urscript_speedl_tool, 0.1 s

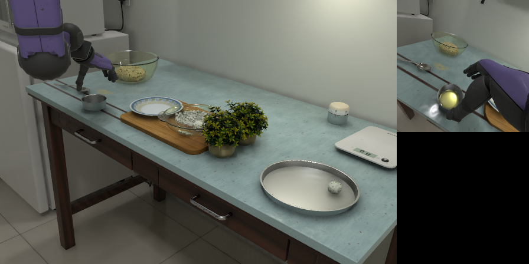R -323 411 1269, -20 93 30, 63 -11 77, 93, tips 15 -10 122, 21 103 119, 4 105 123, -13 105 119, -28 102 98. Base. Camera 1272, 1 42 91, 100 -3 0

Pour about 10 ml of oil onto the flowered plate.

speedl(in_tool([-0.031, -0.014, 0.177, 0.00, 0.00, 0.00]), a=5)
rq_move(0)
set_thumb([0.000, 0.000, 0.000])
set_index([0.000, 0.000, 0.000])
set_middle([0.000, 0.000, 0.000])
set_ring([0.000, 0.000, 0.000])
set_little([0.000, 0.000, 0.000])
set_base([0.000, 0.000, 0.00])
